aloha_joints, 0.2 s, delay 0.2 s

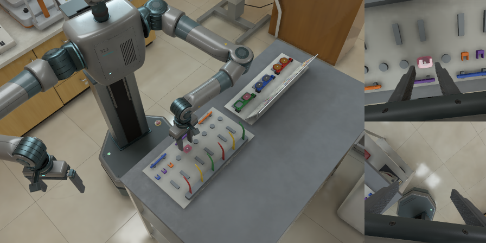R joints 113 73 -98 109 -79 101 -103, 503 -469 266, 0 1 -100, -64 -77 0, 128. L joints 80 24 -91 112 79 -88 98, 514 46 51, 0 0 -100, 17 -99 0, 48. Torso joints 736. Base. Camera 1180 -359 1316, -50 30 -81, 59 80 -7
[1.390, 0.417, -1.596, 1.953, 1.376, -1.538, 1.715, 0.37, 1.965, 1.277, -1.704, 1.909, -1.380, 1.757, -1.800, 1.00, 0.736, 0.000, 0.000, 0.000]

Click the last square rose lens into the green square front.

[1.362, 0.415, -1.613, 1.937, 1.344, -1.519, 1.696, 0.37, 1.965, 1.277, -1.704, 1.909, -1.380, 1.757, -1.800, 1.00, 0.736, 0.000, 0.000, 0.000]
